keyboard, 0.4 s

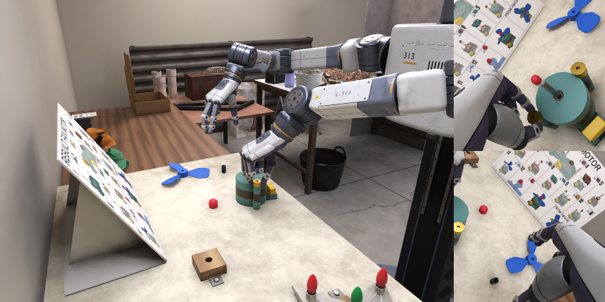R -19 301 940, 0 100 -1, -72 -1 -69, 96, tips 15 -11 124, 23 104 125, 7 105 126, -10 40 66, -21 38 59. L 68 380 724, 1 100 -1, 100 -1 -3, 7, tips 16 -30 124, 15 -61 126, 6 -44 69, -10 -40 61, -21 -40 55. Base. Camera 462, -1 38 92, 100 2 0

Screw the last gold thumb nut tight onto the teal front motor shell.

L> e24 x7 thumb 0 7 3 index -1 -10 4 middle 0 0 -1 ring 0 0 -1 little 0 0 -1
